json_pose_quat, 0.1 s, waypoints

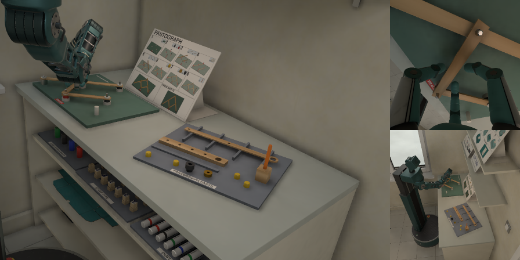R 179 535 835, 0 0 -100, 91 -42 0, 44, tips 0 -31 152, 26 15 152, -26 15 152. Base. Camera 163 -1002 1393, 31 85 -43, 95 -28 12
{"arm": {"position": [0.179, 0.535, 0.835], "rotation": [0.001, 0.842, 0.539, -0.001], "gripper": 0.044, "thumb": [0.000, -0.031, 0.152], "index": [0.026, 0.015, 0.152], "middle": [-0.026, 0.015, 0.152]}, "base": [0.000, 0.000, 0.000]}

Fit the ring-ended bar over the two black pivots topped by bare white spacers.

{"arm": {"position": [0.215, 0.508, 0.867], "rotation": [-0.006, 0.877, 0.480, 0.002], "gripper": 0.045, "thumb": [0.000, -0.031, 0.153], "index": [0.026, 0.015, 0.153], "middle": [-0.026, 0.015, 0.153]}}
